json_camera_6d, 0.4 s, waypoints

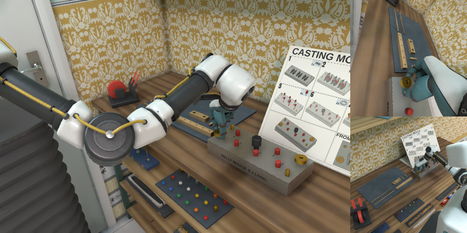R 133 45 836, 10 86 50, -16 -48 86, 13, tips 12 27 125, 18 66 126, 7 44 72, -10 41 65, -22 40 59. Base. Camera 522, -10 -87 -48
{"arm": {"position": [0.133, 0.045, 0.836], "rotation": [-0.982, 0.166, -0.086, -0.157, -0.482, 0.862], "gripper": 0.013, "thumb": [0.012, 0.027, 0.125], "index": [0.018, 0.066, 0.126], "middle": [0.007, 0.044, 0.072], "ring": [-0.010, 0.041, 0.065], "little": [-0.022, 0.040, 0.059]}, "base": [0.000, 0.000, 0.000]}

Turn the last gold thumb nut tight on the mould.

{"arm": {"position": [0.133, 0.045, 0.836], "rotation": [-0.981, 0.172, -0.092, -0.166, -0.491, 0.855], "gripper": 0.019, "thumb": [0.017, 0.023, 0.125], "index": [0.014, 0.071, 0.126], "middle": [0.007, 0.044, 0.072], "ring": [-0.010, 0.041, 0.064], "little": [-0.022, 0.040, 0.059]}, "base": [0.000, 0.000, 0.000]}
